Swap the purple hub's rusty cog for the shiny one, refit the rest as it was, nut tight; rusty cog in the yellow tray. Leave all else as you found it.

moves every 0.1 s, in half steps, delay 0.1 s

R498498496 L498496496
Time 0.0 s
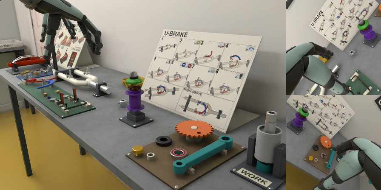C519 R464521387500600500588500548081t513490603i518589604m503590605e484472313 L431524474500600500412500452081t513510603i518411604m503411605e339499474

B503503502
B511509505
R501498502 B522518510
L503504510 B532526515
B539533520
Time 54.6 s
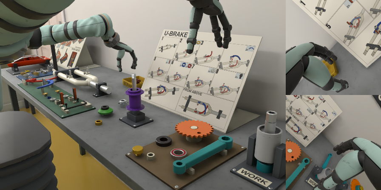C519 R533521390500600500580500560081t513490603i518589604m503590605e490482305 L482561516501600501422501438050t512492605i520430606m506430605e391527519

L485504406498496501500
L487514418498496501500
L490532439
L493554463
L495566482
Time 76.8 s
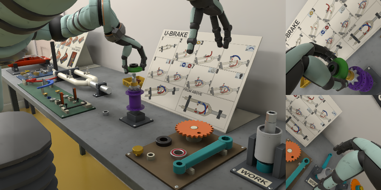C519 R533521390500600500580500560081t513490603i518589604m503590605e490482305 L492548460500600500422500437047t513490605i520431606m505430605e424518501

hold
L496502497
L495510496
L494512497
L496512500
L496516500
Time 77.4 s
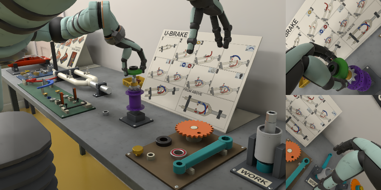C519 R533521390500600500580500560081t513490603i518589604m503590605e490482305 L491551460500600500422500437047t513490605i520431606m505430605e423520500

L496518500
L497518499
L497518499t500492499i499504500m500505499
L498514501t500497500i500501500m500502500
L497508499t500501500i500499500m500499500
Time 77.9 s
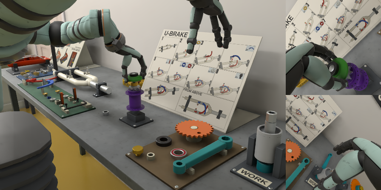C519 R533521390500600500580500560081t513490603i518589604m503590605e490482305 L491556460500600500422500437047t513490605i520431606m505430605e423523500

L496502500t500501500
Lt500502500i500498500m500498500
Lt500502500i500497500m500498500
Lt500506500i500494500m500494500
Lm500496500
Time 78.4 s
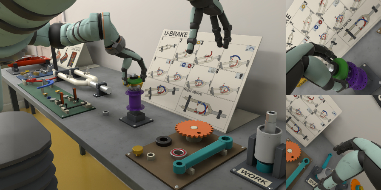C519 R533521390500600500580500560081t513490603i518589604m503590605e490482305 L491558460500600500422500437052t513493605i520428606m505428605e422525500

hold
L498494501
L498486501
L498474501
L496454502
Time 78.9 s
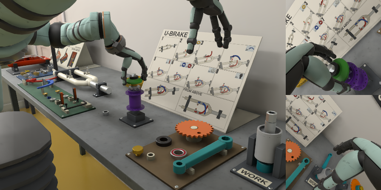C519 R533521390500600500580500560081t513490603i518589604m503590605e490482305 L491557460500600500422500437062t513498605i520423606m505424605e423524500

L493442504t500498500i500502500m500503500
L482448510500502500500t500493500i500507500m500508500
L466466516500504500500t500489500i500511500m500512500e478488523
L441486530500510500500t500489500i500511500m500512500e455506538
L423504539500514500500t500490500i500510500m500505500e433520552
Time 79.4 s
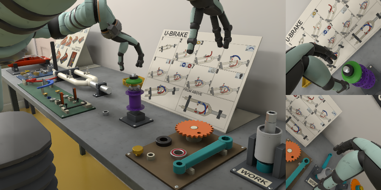C519 R533521390500600500580500560081t513490603i518589604m503590605e490482305 L488546462501600500421500439049t513492605i520430606m505431606e421516504

L415524544500516500500t500497500i500506500m500504500e417538552
L416546543501518502500t500497500e406556544
L432568535501520502500i499502499m500502499e408572527
L450588525501518502500t500493499i499503499m500504499e415582512
L469600514501516502500t500498500i500499500m500501500
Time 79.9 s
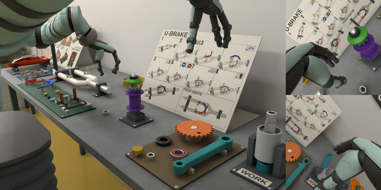C519 R532521390500600500580500560081t513490603i518589604m503590605e490482305 L468555473501600500412501452032t513484605i520440605m505439605e398528516

L483602507500514500500
L493590504500512500500
L496574500500508500500t500501500m500499500
L497552499500506500500
L497530499
